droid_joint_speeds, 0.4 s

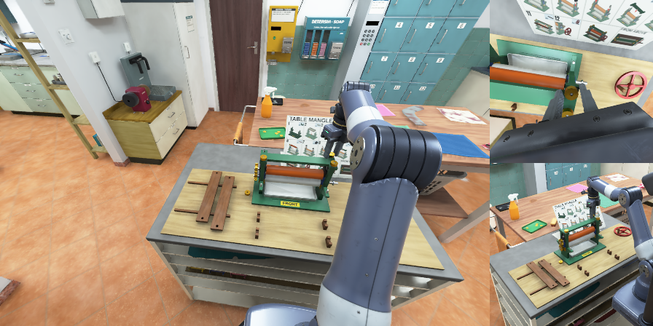R joints 9 43 46 0 92 145, 615 -83 226, -1 0 -100, 45 -89 0, 33. Torso joints 488. Base. Camera 25 165 662, 75 10 -66, 14 -99 0

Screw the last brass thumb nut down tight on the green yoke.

[-0.04, -0.03, -0.20, -0.02, 0.22, -0.12, 0.65, 0.000, 0.000, 0.000, 0.000]
